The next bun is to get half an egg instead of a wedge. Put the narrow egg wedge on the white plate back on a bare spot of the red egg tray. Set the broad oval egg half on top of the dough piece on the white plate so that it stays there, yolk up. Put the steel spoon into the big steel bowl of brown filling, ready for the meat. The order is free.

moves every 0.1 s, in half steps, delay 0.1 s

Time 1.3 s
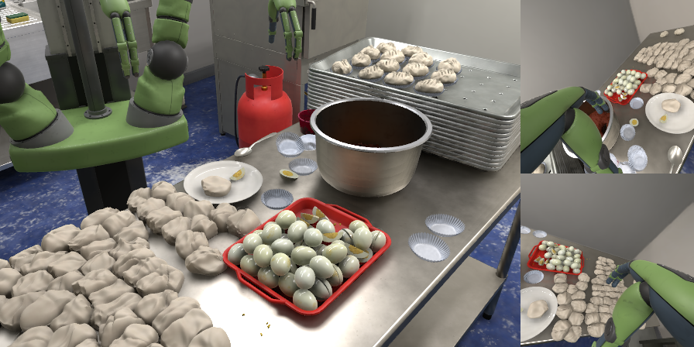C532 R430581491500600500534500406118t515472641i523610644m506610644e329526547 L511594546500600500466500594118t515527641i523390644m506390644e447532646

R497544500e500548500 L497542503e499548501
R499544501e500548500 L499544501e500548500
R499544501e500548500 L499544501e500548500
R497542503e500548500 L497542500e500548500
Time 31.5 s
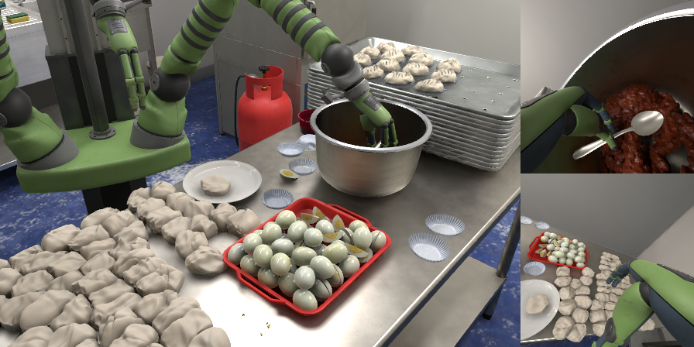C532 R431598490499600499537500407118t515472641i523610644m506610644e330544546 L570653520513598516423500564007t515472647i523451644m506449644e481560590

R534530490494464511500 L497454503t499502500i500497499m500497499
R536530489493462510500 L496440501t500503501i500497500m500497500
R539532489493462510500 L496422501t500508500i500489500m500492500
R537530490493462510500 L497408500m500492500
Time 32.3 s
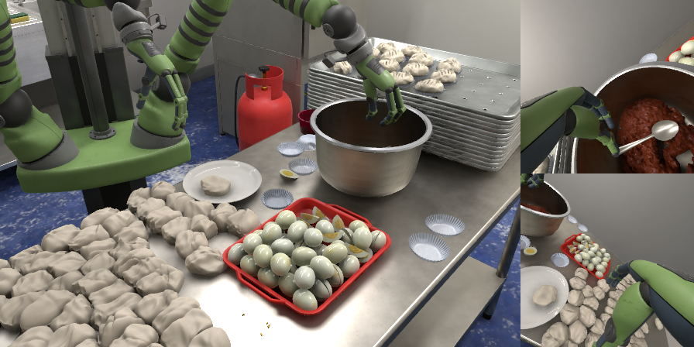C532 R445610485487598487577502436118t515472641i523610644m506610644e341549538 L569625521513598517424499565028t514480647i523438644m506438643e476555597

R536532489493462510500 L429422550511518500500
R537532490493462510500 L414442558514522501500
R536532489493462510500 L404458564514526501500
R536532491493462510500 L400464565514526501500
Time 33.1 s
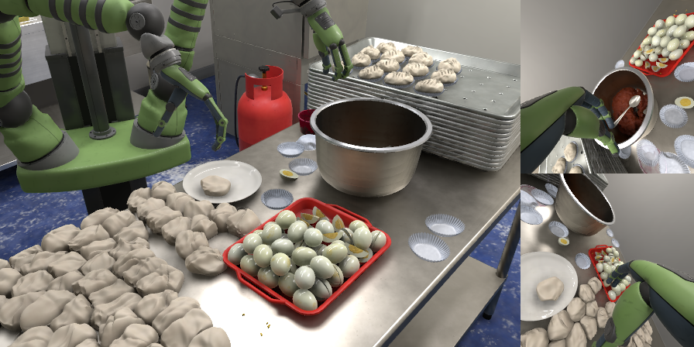C532 R458622480484594471597510477118t515472641i523610644m506610644e352557528 L540607541520594527445488583028t515480647i523438644m506438643e458547623

R536532491493462510500 L420534561520534501500
R536532489493462510500 L433556557520534501500
R534532490494460511500 L449582548521534502500
R534532490494460511500 L463598540520534501500
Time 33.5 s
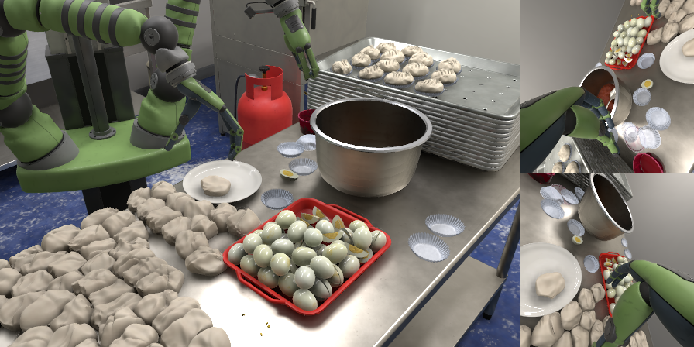C532 R467629477485591462598518504118t515472641i523610644m506610644e360566520 L524614554528590535466476591028t515480647i523438644m506438643e449547637

R534532490493462510500 L478610529518530502500
R533532489493462510500 L486610524517526501500
R534532490493462510500 L495602515514522501500
R534534487494462511500 L500586511510518499500
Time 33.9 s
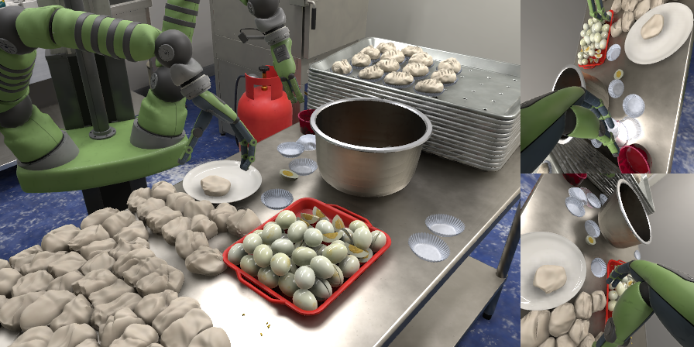C532 R473634475489589455594524525118t515472641i523610644m506610644e365572516 L521631559534586539482465592028t515480647i523438644m506438643e449547637

R536532489492462512500 L500564508506514500500
R533532489491462511500 L498542507504510502500
R532530490493462510500 L498520504
R529528490493464510500
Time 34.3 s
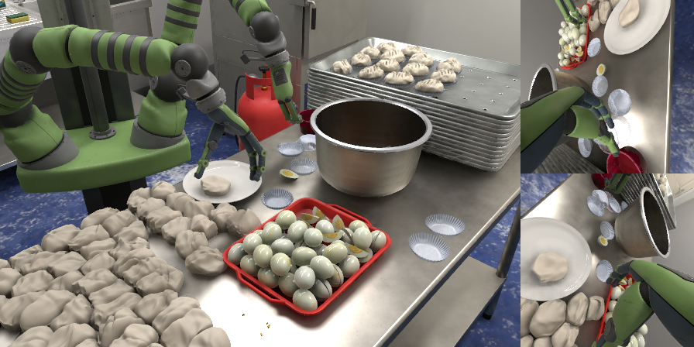C532 R480641472494586449583533546118t515472641i523610644m506610644e374583513 L522645561538584540491461591028t515480647i523438644m506438643e452547633

R524522491494472508500
R517516495495480507500
R509508498
hold
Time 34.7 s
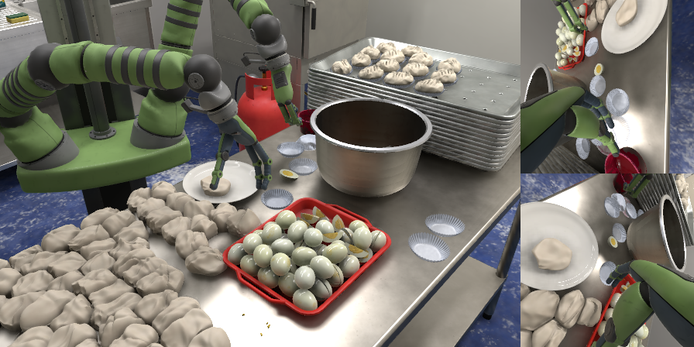C532 R486645470499584445570539559118t515472641i523610644m506610644e381591512 L522646561538584540492460591028t515480647i523438644m506438643e453547633

hold
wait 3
R497494503
R497494503500498500500
hold
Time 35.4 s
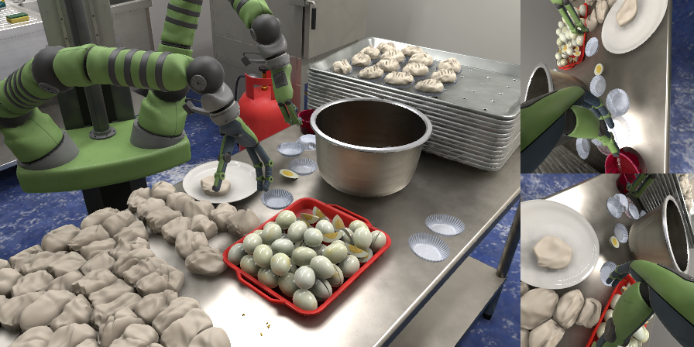C532 R486646470500584445569540560118t515472641i523610644m506610644e382592513 L522646561538584540492460591028t515480647i523438644m506438643e453547633

R496498501
hold
hold
Lt501500500i500499500
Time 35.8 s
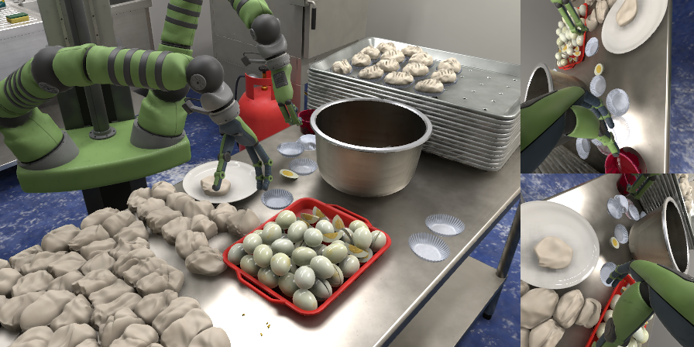C532 R486645470500584445569540561118t515472641i523610644m506610644e382592513 L522646561538584540492460591028t515480647i523438644m506438643e453547633

Lt519491500i501485503m500494503
Lt550467490i504450500m500468509
Lt560441470i504421483m500424499
Lt538426451i502427470m498407476
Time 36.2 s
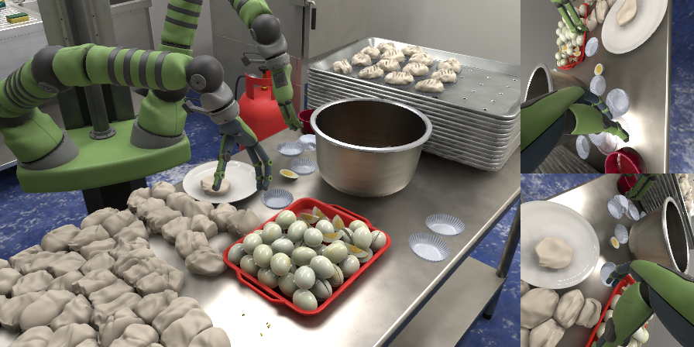C532 R486645470500584445569540561118t515472641i523610644m506610644e382592513 L522646561538584540492460591042t567447636i527384643m506397653e453547633

Lt502434450i500455471m498435472
Lt484459469m498469478
Lt488484488i500493492m499488489
Lt490493497m500494494
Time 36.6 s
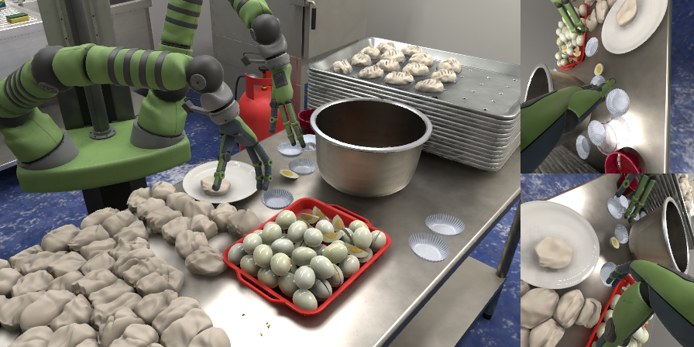C532 R486645470500584445569540561118t515472641i523610644m506610644e382592513 L522646561538584540492460591032t570382587i527340615m504330623e453547633

hold
hold
hold
hold
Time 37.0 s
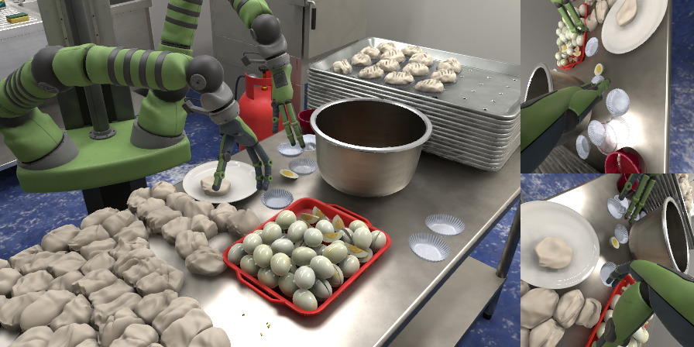C532 R486645470500584445569540561118t515472641i523610644m506610644e382592513 L522646561538584540492460591031t563378585i527338612m504326619e453547633

Rt506504502i500503499m500501500
Rt535526504i501515495m500511500
Rt566564492i503536483m499531496
Rt564598467i503539477m498545488
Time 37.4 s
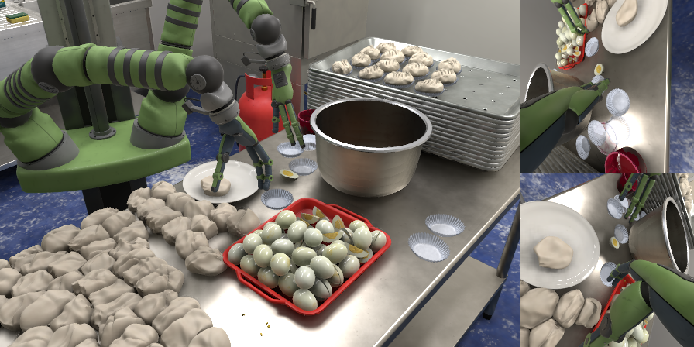C532 R486645470500584445569540561112t556501644i525629637m506626644e382592513 L522646561538584540492460591031t563378585i527338612m504326619e453547633

Rt521611446m498540484
Rt484583454i501512489m499524485
Ri501509492m500513488
Rm500509491
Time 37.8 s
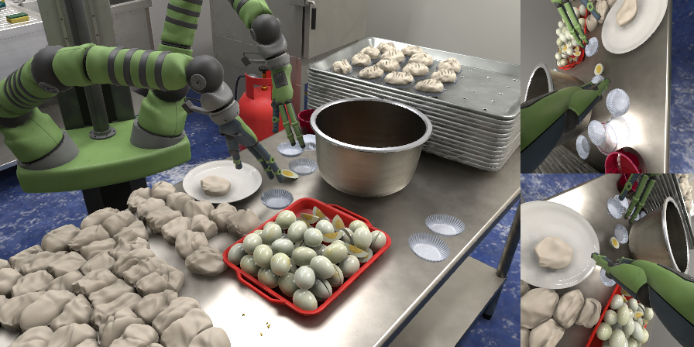C532 R486645470500584445569540561035t578612589i527656618m504666626e382592513 L522646561538584540492460591031t563378585i527338612m504326619e453547633

Rt489507498i500504496
R500500503 L493500498
R505502506499496499500 L485502495499496499500
R514510509501494499500t494503500 L472510490497492500500
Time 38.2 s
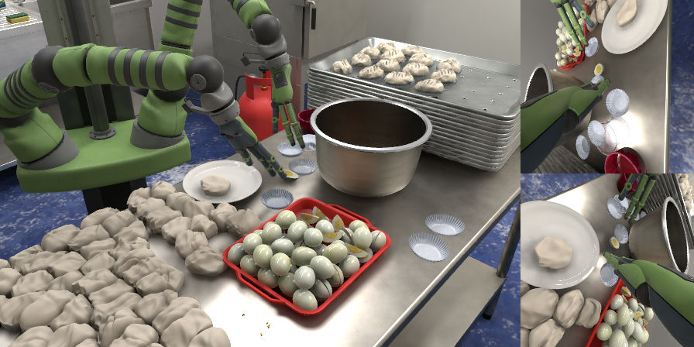C532 R487646470500584445568540561031t563622585i527662613m504674619e382593513 L521646560538584540492460591031t563378585i527338612m504326619e453547633

R519518512507490496500t498501500 L461518487493488501500
R525530515514486495500t501500500 L450530481484484504500
R529540517523482492500 L439542475476480506500
R529544520526480493500 L435546471471478507500
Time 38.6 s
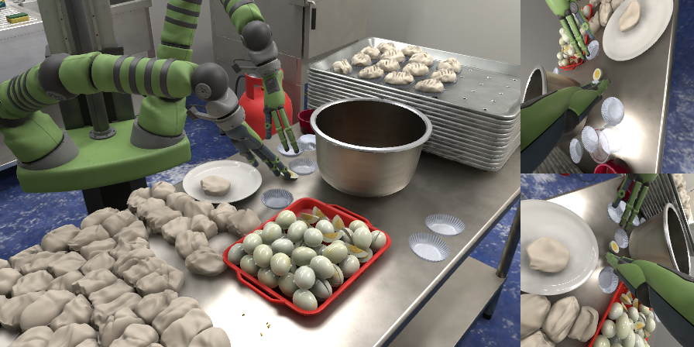C532 R491650473506587450565535568031t562622585i527662612m504674619e384597512 L514651558533587537485466593031t563378585i527338612m504326619e452547632

R526542519523482492500 L440546471474480507500
R521536516516486496500 L454538474481484506500
R512534513509492498500 L470534482490490504500
R505532509 L485532489
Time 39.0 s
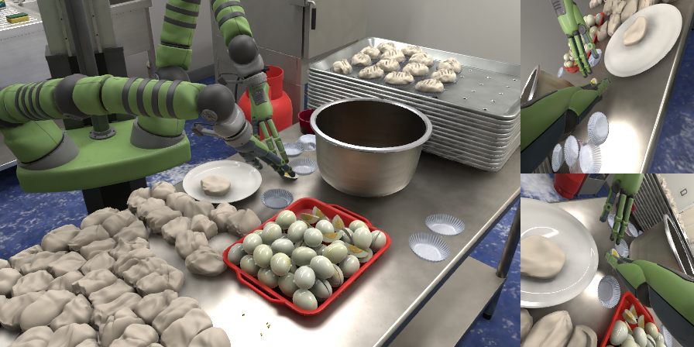C532 R496658477514592464558522579031t562622585i527662612m504674619e391609512 L504659552526593528474479594031t563378585i527338612m504326619e451546631

R498530504 L493532498
R497526503 L499526499
R496520501 L506518500
R499510501 L510510499
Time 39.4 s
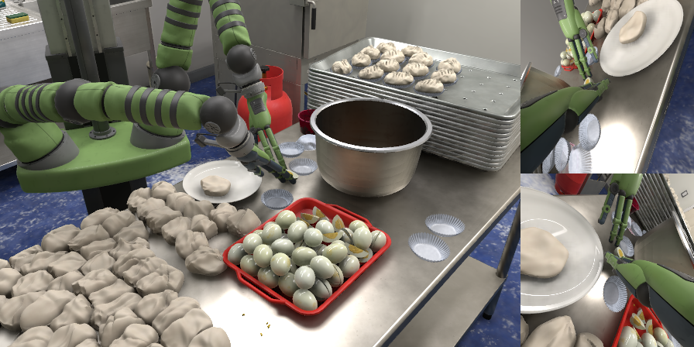C532 R497665477514592464557522579031t562622585i527662612m504674619e390612510 L503666551525593527474479594031t563378585i527338612m504326619e454546626

L514504498
R498498504 L517500498
L517498495
L516498496
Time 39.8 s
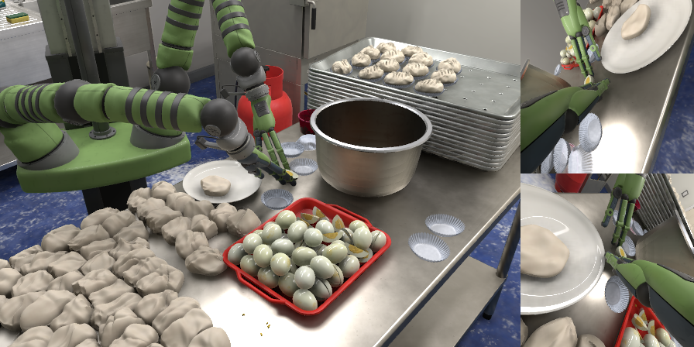C532 R497665478514592464557522579031t562622585i527662612m504674619e390612510 L506666550525593527474479594031t563378585i527338612m504326619e455546625

L516498496
L511496498
R497498503 L507496499
L500498500
